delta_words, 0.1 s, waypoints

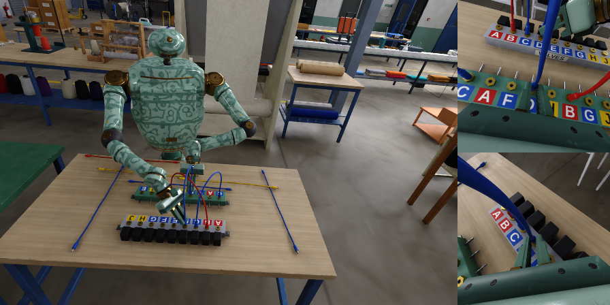R -116 800 666, 57 75 -34, -51 -1 -86, 12. L -110 801 852, 1 69 -73, -100 2 0, 11. Base. Camera 870, 5 56 83, 100 -9 0

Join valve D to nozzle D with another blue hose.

R down 6 tipleft 1 close 12 L down 6 tipaway 0 close 11 B500500500
